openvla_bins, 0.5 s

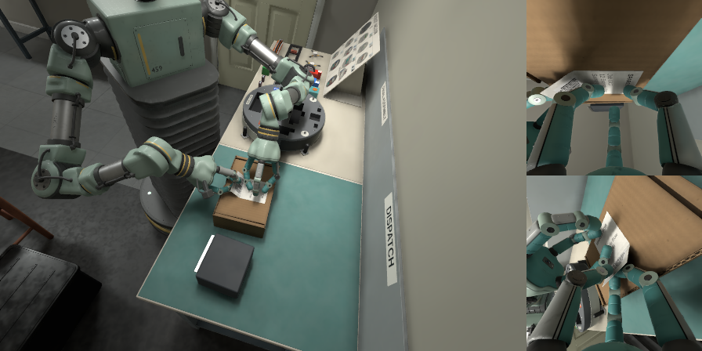R -86 18 744, 72 26 65, -70 29 65, 2, tips 0 -10 147, 7 4 146, -7 5 147. L -18 38 736, -19 95 25, 90 7 43, 33, tips 0 24 146, 21 -13 147, -22 -12 147. Base. Camera 710, 11 -59 -80

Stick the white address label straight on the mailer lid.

128 128 128 128 128 128 31 128 124 128 135 132 129 123 131 128 128 128 128 128 128 128 63 128 130 128 128 128 128 128 128 128 128 128 128
